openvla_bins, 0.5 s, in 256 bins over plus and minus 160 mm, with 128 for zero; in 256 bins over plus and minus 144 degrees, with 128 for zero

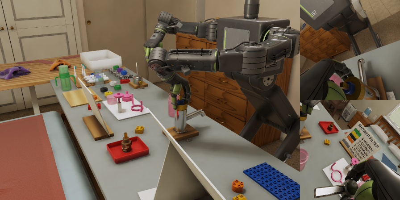R 26 -191 1344, 3 93 37, -66 30 -69, 30, tips 15 23 124, 24 68 125, 6 68 125, -10 43 56, -22 42 50. L 118 14 1054, 4 92 38, -67 31 -68, 45, tips 15 -16 124, 24 -76 125, 6 -76 125, -10 -42 56, -22 -42 51. Base. Camera 546, -4 -93 -37

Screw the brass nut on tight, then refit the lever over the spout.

128 128 129 128 128 128 40 128 128 128 128 128 128 128 128 128 128 128 128 128 128 128 128 127 128 129 151 137 81 128 128 128 128 128 128 128 128 128 128 128 128 128 128 128 128 128 128
